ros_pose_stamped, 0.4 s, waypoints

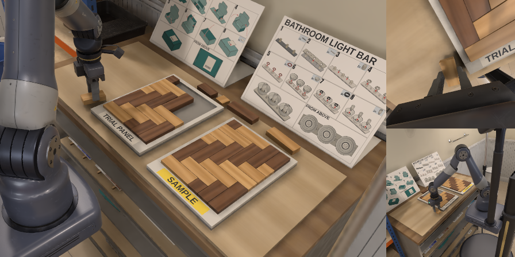R 371 268 51, 0 0 -100, -25 -97 0, 34. Base. Camera -104 -591 741, 56 51 -65, 72 -69 8
pose: {position: {x: 0.3710, y: 0.2682, z: 0.0511}, orientation: {x: 0.992, y: -0.127, z: -0.001, w: 0.001}}
gripper: {position: 0.0337}
base: {forward: 0.0000, left: 0.0000, turn_left: 0.000}

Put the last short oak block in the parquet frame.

pose: {position: {x: 0.3954, y: 0.2335, z: 0.0869}, orientation: {x: 0.974, y: -0.225, z: -0.001, w: 0.012}}
gripper: {position: 0.0000}
base: {forward: -0.0001, left: 0.0002, turn_left: 0.000}
